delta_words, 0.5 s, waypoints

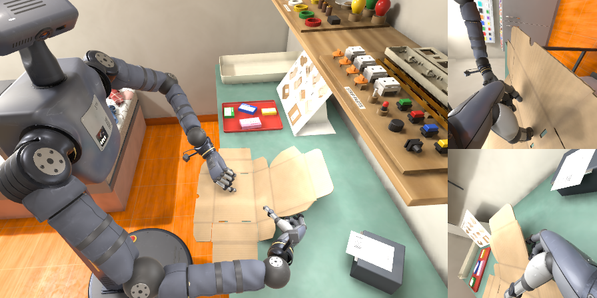R 155 720 494, -22 12 97, 92 35 16, 71, tips 15 -12 123, 15 104 124, 7 43 74, -10 40 66, -21 39 60. L 0 802 680, 72 69 -2, 1 2 100, 38, tips 11 -10 124, 13 -82 125, 6 -44 74, -10 -40 66, -21 -39 60. Base. Camera 1664, -3 68 74, 100 4 0

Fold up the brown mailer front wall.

R left 30 up 22 near 3 tipnear 4 ccw 5 tipright 8 open 2t500500500i500504499m499500501r500500500l501500500 L right 1 down 14 away 4 tipaway 1 tipleft 1 close 1t512498501i506499501m500500500r500500500l500500499 B500500500
